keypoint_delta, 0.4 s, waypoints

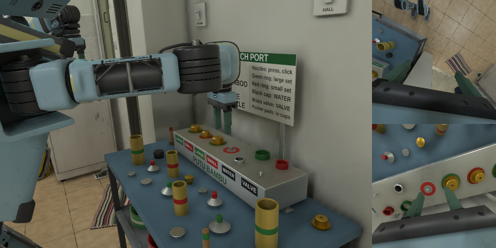R 99 305 897, 1 100 -1, -39 1 92, 51. L -450 117 1199, 0 100 1, -66 0 75, 110. Base. Camera 463, -2 30 95, 100 7 0

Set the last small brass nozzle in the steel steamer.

R546509363486501508515501493 L501500500499500499499501499 B500500500
